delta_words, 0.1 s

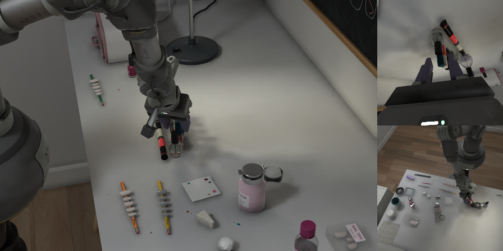R -61 875 1250, 15 87 48, -95 0 30, 39. Camera 1709, -2 58 82, 100 4 0

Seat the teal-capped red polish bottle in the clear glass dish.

R down 4 away 1 tipaway 0
